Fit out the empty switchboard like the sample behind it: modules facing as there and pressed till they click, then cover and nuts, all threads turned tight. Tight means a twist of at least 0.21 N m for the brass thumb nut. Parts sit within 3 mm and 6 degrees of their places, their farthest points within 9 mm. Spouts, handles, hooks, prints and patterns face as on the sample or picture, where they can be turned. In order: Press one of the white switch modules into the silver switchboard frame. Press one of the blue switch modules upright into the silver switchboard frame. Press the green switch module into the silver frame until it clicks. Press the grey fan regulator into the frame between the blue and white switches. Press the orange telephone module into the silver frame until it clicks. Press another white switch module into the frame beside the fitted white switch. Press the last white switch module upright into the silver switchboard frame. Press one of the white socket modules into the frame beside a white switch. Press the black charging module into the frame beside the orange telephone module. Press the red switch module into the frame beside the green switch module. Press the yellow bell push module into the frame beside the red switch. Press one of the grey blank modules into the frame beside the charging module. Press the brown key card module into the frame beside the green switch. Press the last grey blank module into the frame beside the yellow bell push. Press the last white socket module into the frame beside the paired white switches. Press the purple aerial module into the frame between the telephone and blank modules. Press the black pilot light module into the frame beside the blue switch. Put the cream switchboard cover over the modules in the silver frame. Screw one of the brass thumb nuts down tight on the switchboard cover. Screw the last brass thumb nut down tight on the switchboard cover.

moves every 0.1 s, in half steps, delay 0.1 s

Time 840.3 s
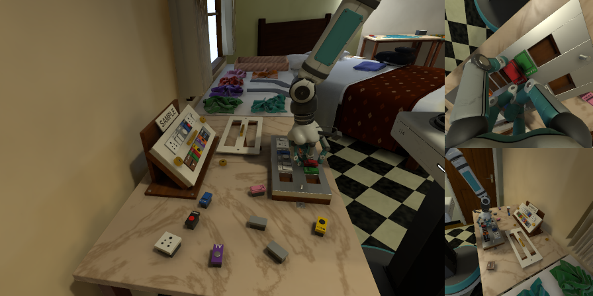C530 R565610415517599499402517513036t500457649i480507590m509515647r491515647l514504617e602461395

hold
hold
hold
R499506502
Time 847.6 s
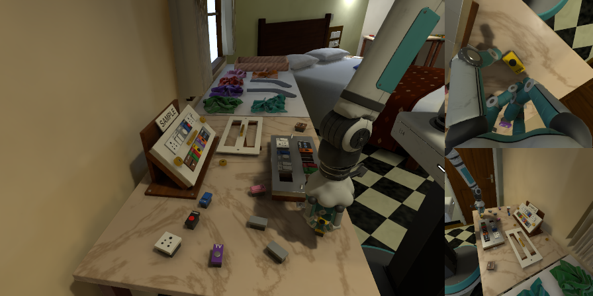C530 R556612352500600501454501411044t500441647i480507590m509513647r491513647l514504617e602460366

hold
hold
R502514501l502501497
R504528501
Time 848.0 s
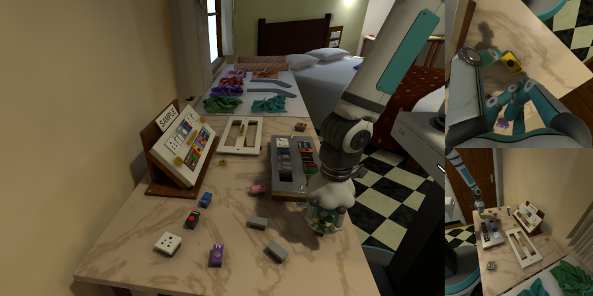C530 R556613352500600500455500411044t500441647i480507590m509513647r491513647l514504617e602460366

R504528501
R501518502
R501508502
hold
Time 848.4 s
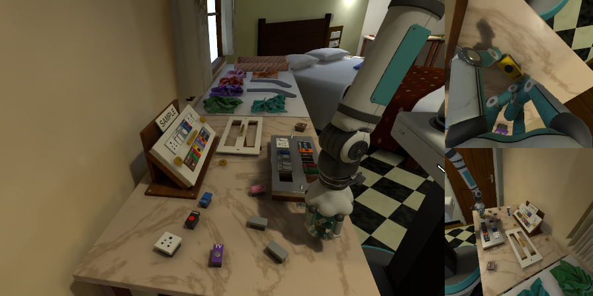C530 R557619352500600500455500411044t500441647i480507590m509513647r491513647l514504617e597463364

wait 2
Rt500507500
hold
Rt500507500
Rt500507500
